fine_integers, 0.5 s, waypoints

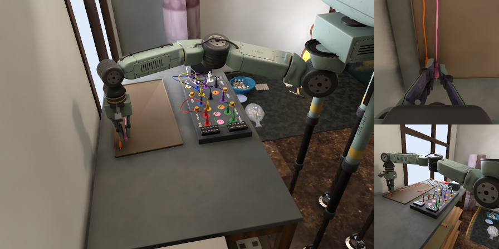R 905 -42 57, 0 0 -100, -100 -3 0, 10. Base. Camera 782 781 728, -10 -77 -63, -98 17 -5
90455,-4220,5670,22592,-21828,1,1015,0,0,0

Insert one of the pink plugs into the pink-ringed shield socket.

86378,-3433,9205,24985,-18764,427,792,-3,-2,0
